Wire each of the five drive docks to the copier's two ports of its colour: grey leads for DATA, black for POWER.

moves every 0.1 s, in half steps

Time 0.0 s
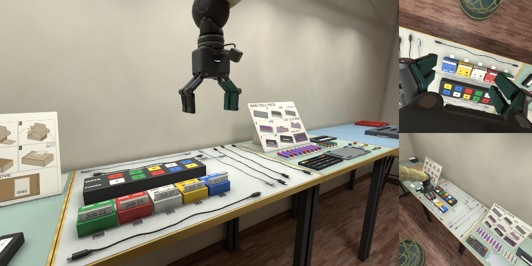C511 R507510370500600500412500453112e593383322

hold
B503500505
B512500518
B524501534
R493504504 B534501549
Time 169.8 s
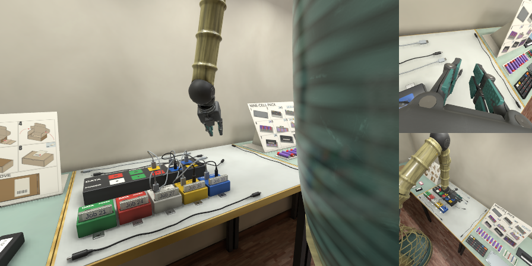C511 R516535449526568569597486478030e524378405

R524564557557532501500e401638524
R518592542547526499500e409658525
R513606527536520499500e428658523
R508598511523512501500
R504580500
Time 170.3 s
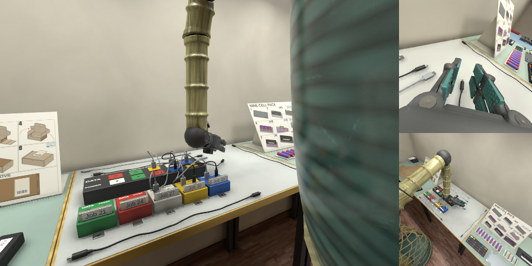C511 R522559460543538582589499454030e504415411

R500554496
R498532496501500502500
R499514498e504518507
Re505504504
R500500500
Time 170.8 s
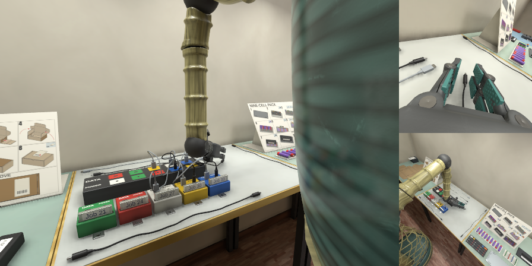C511 R521566459542538582589500454030e502424412

hold
R500500500500500500491
R504500500500498500500
R508502498500494500500
R510504497500492500500
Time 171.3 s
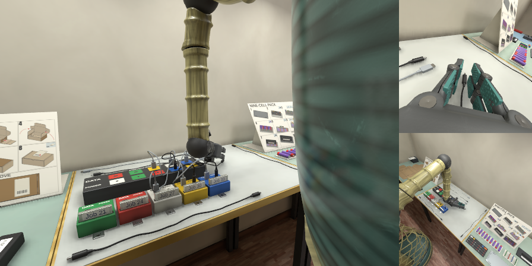C511 R522566459540538583590500457021e502424412

R508504498500492500500
R508502498500494500500
R509502500500494500500
R507506501
R504508503
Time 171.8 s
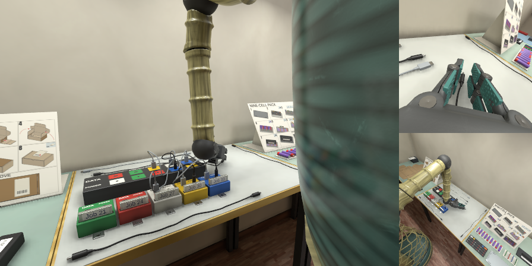C511 R524567459536538585592500461021e502425412

R501510502
R501510502
R502508504e502510504
R502506504e506508506
R502508504e502510504
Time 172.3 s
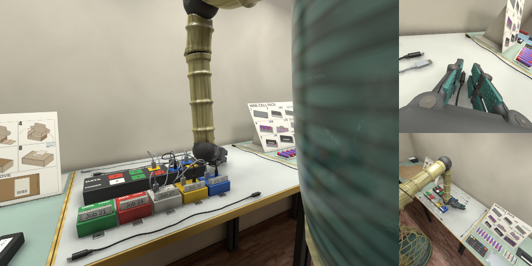C511 R525570460536538585592500461021e502427413

R500508504e502510504
R500508504e502510504
R502508504e501508502
R504508503e501510502
R500500500
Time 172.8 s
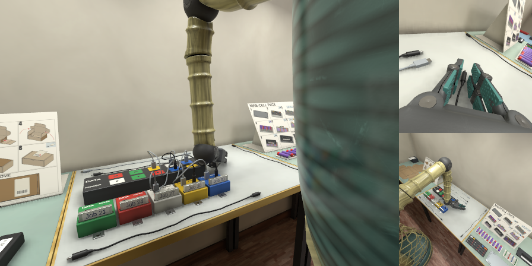C511 R525571461536538585592500461021e502429413

hold
hold
hold
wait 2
R502498499
R502498499500500500479
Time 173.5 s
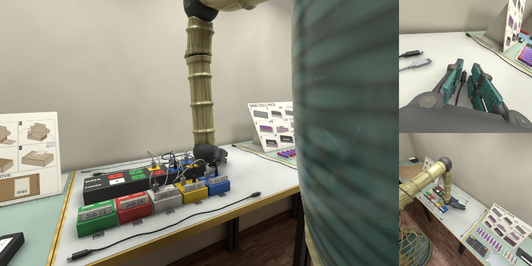C511 R525571461536538585592500461021e502429413

hold
hold
hold
R499498498
R499490498
R500478500
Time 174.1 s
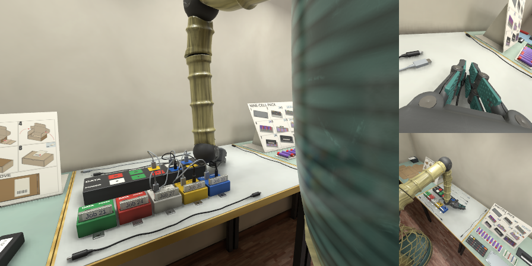C511 R525571461536538585592500461011e502428413

R500460500
R500450500
R500466500
Re506490503
hold
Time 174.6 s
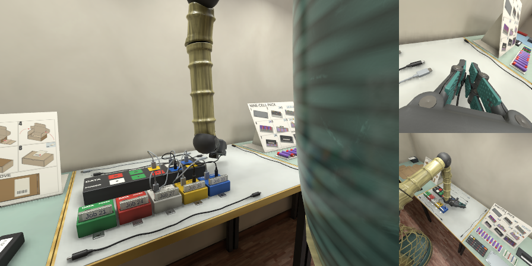C511 R525562461536538585592500461011e503420412

R498500501
hold
R499494498
R499484498
R500468500
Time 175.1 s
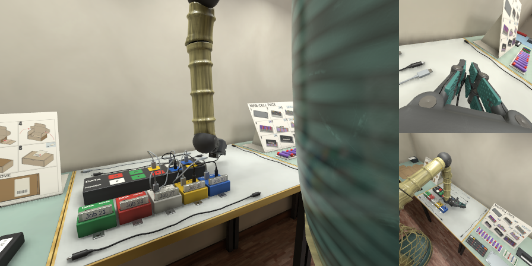C511 R525562461536538585592500461011e504419412

R499434498e514430488
R498402496496502500500e521398475
R492382493490506503500e494368435
R486378487483510507500e479354402
R474394478469516514500e510352410
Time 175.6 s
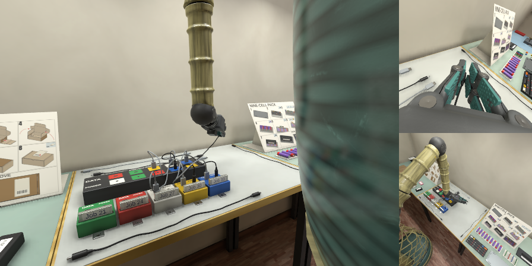C511 R524540460537543582591500459011e504391399

R467418468457524521500e571360450
R465454464450526529500e614392500
R462488464447528536500e637432539
R457504458444528539500e635460552
R453508451442530545500e621476546
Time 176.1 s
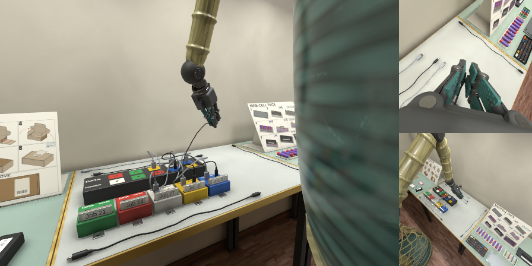C511 R514526450534584543579500438011e531366399

R453510446445530550500e620492549
R452512444447532554500e634512562
R454520445451530556500e638532571
R457534446454530557500e634554575
R461554449462526552500e619582581
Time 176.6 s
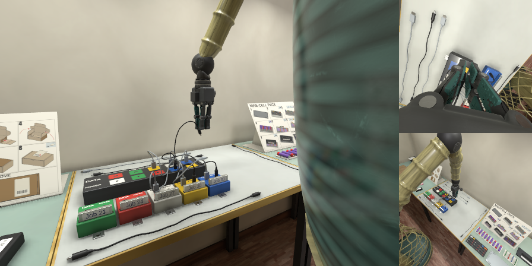C511 R502529437498600499561501420011e562370413

R465582457473522542500e594610585
R477598469480516531500e565622578
R489592483489508517500
R496572493
R500546496499502503500
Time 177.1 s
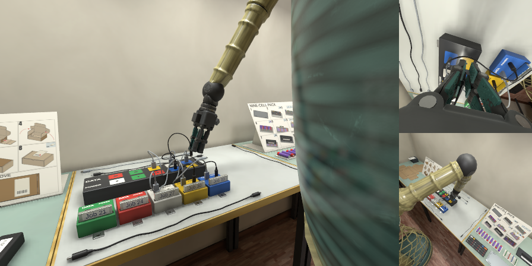C511 R496552429469594483549500413011e574394430

R500524496
hold
hold
hold
hold
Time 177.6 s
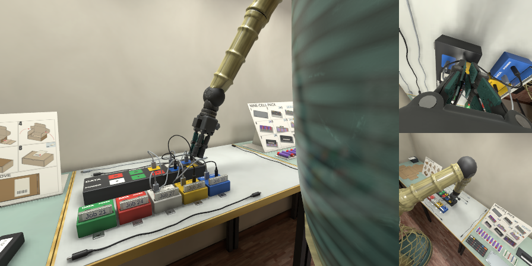C511 R496555428469593483548500412011e574397431

R499500498
R499506498
R499510498
R499510498
R499510498
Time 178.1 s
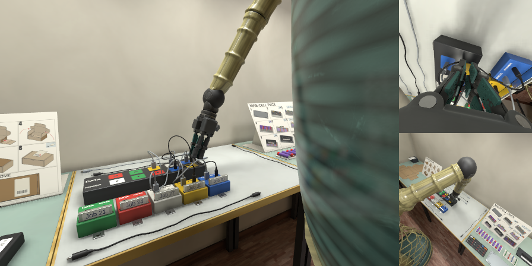C511 R496556428469593483548500412011e573398431

R500510500
R500510500
R500510500
R499512498
R499514498
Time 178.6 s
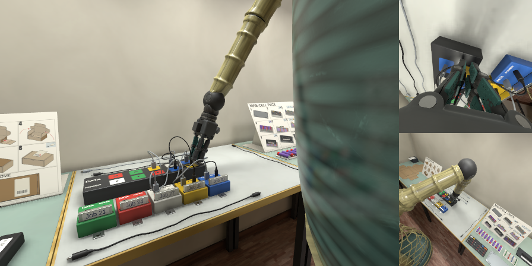C511 R496559428469593483548500412011e572401432

R501516497
R501518497
R502520499
R502520499
R501526497
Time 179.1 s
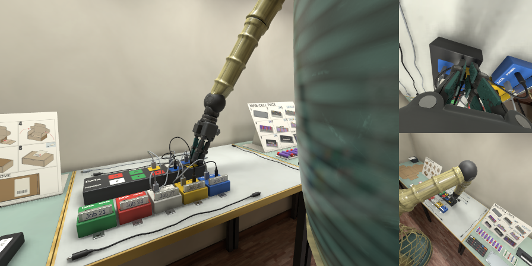C511 R496561428467593482548500412011e574403433

R501530497
R498502501501500497500
R500502500
hold
R499502498
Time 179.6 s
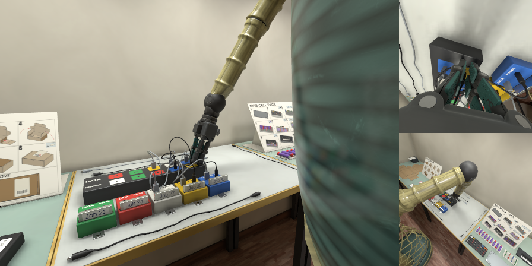C511 R496561428467593482548500412011e574403433

hold
hold
R501502497501500497500
R501500497
hold
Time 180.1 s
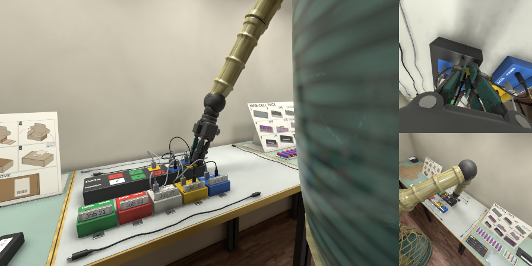C511 R496560428468593483548501412011e573402433

hold
R501500497499500498512
hold
hold
R499500498
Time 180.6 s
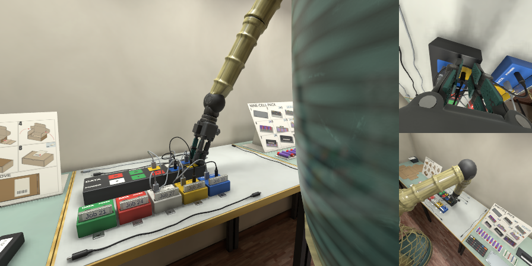C511 R496561428468593483548500412023e572402433

R499492498500500500507
R500476500
R504448500502502499500
R512416498503504496500
R532396496505512488500
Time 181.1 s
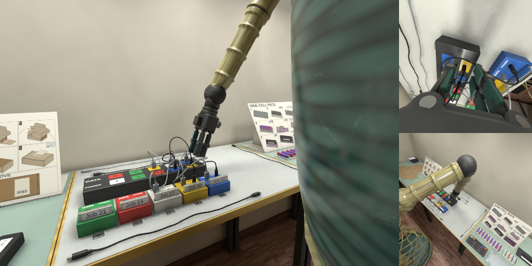C511 R497553428469594484547500412030e575392429

R557390496510522476500
R581404495513532466500e425350391
R601430493514540458500e411378391
R615456494511546453500e396412400
R622476498508550448500e378448414
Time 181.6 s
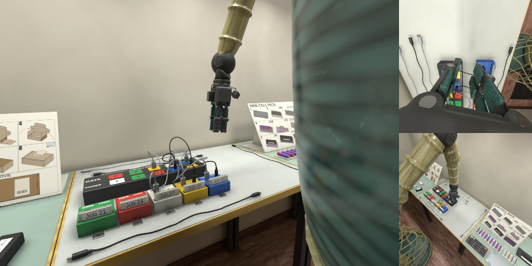C511 R520529426496600499517500401030e558359403

R624486499503552444500e376478435
R623490500498552442500e392506461
R621492500492552443500
R621494505488552445500
R622494507482552446500
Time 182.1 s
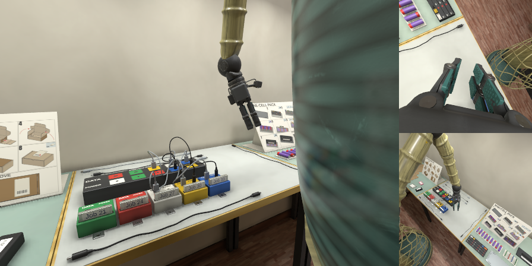C511 R553526427542590486469499405030e535360396

R620496508476552447500
R620498512472550449500
R620500515468550454500
R618514516466550459500
R609540516468544465500
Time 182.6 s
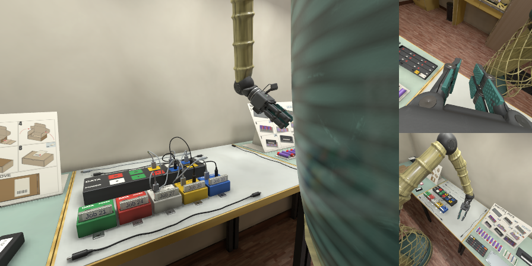C511 R585526430557557441429499430030e538383415

R594570513469538472500
R575594509474530478500
R558608507481522485500
R539614504486514492500
R522610499493508495500
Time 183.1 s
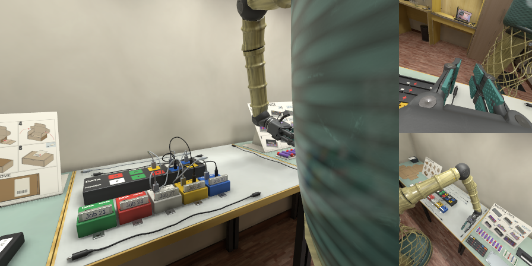C511 R603551433547532418413500450030e549423435

R510594497
R501570497
R499544498
R499522498
hold
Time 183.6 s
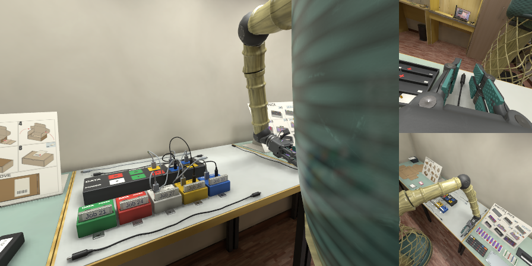C511 R605567433546530417412500452030e550441438

R499500498500502500500
hold
hold
R497500499501500502489
hold
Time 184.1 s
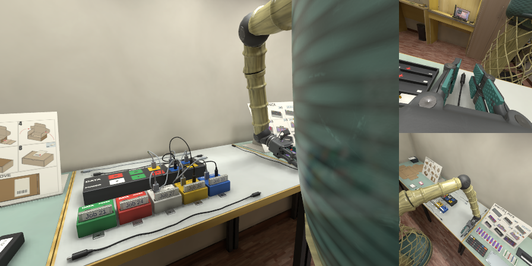C511 R605568433545530416412500452027e551441438

R498500496
R498500496500502500500
R498502496
R500504496
R502506495
